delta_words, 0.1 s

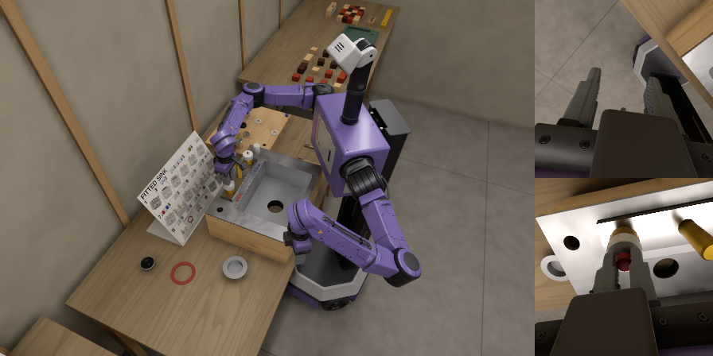R -157 1060 907, 0 100 0, 40 0 92, 17. L 94 996 547, 0 100 0, -20 0 98, 51. Base. Camera 1323, 0 76 65, 100 0 0

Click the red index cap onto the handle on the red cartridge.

R down 7 away 1 tipaway 0 close 16 L right 0 B500500500
